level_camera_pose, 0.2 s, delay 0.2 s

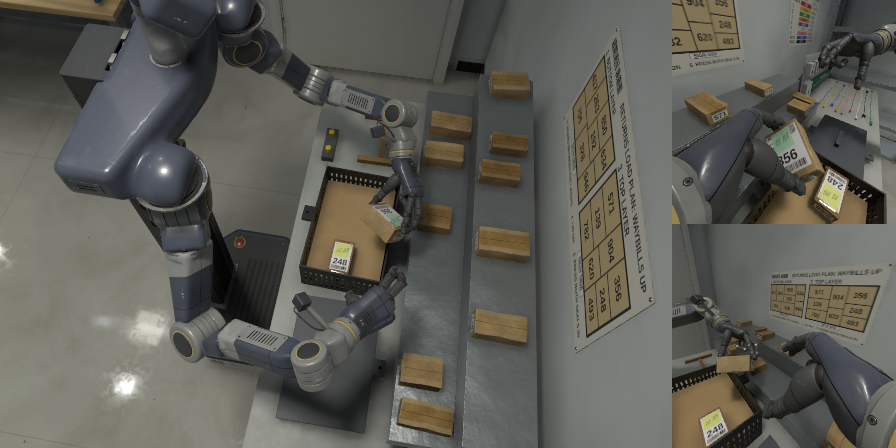R 79 1000 400, 12 71 70, 87 -42 27, 91, tips 15 -6 124, 23 99 126, 7 100 125, -10 40 66, -21 39 60. L 131 1082 607, -43 73 -53, -67 14 73, 94, tips 15 7 125, 23 -103 125, 6 -101 126, -10 -43 56, -22 -41 51. Base. Camera 1312, 0 88 47, 100 0 0
R520750350512571570587458527091t500500500i500500500m500500500r500500500l500500500 L533771402457573447433514573094t500500500i500500500m500500500r500500500l500500500 B500500500

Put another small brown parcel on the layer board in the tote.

Ri500499500 L530773400461584462454517587079t501491502i500506502m500503500l501500500
